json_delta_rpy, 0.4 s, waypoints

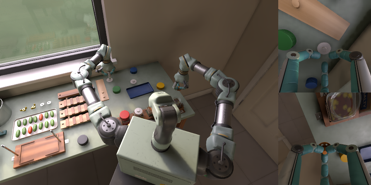R 582 -22 85, 0 0 -100, 12 99 0, 7, tips 0 -11 132, 10 6 132, -10 6 132. L 565 509 54, 5 5 -100, -11 99 4, 25, tips 0 20 133, 18 -10 133, -17 -10 132. Base. Camera -227 4 929, 62 20 -76, 32 -95 1

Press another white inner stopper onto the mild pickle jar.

{"right": {"position": {"x": 0.0, "y": 0.1, "z": 0.2}, "grip": 0.00, "thumb": {"thumb_x": 0.0, "thumb_y": 5.1, "thumb_z": -3.2}, "index": {"index_x": -8.1, "index_y": -4.7, "index_z": -5.1}, "middle": {"middle_x": 8.2, "middle_y": -4.5, "middle_z": -6.0}}, "left": {"position": {"x": -0.1, "y": 1.5, "z": -27.0}, "rotation": {"roll": 0.1, "pitch": 0.0, "yaw": 0.0}, "grip": 0.16, "thumb": {"thumb_x": 0.0, "thumb_y": -1.0, "thumb_z": 0.0}, "index": {"index_x": -1.0, "index_y": 1.0, "index_z": 0.0}, "middle": {"middle_x": 0.2, "middle_y": -0.5, "middle_z": 0.5}}, "base": {"forward": 0.1, "left": 0.1, "turn_left": 0.0}}
